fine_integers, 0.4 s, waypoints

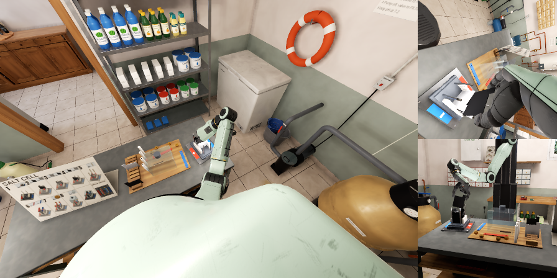R 499 -389 215, 49 -23 -84, 14 97 -18, 51, tips 20 8 149, 20 103 150, 8 54 79, -13 51 70. Base. Camera 83 -50 940, 43 -39 -82, -67 -74 0
49852,-38851,21549,1136,26000,-2917,5098,1986,831,14893,1960,10316,15008,809,5362,7891,-1332,5053,6978,0,0,0

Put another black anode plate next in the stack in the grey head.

51607,-39259,17050,1568,29264,-212,3588,1988,1494,14895,2037,9762,15018,811,5364,7883,-1328,5005,7023,-3,1,-3
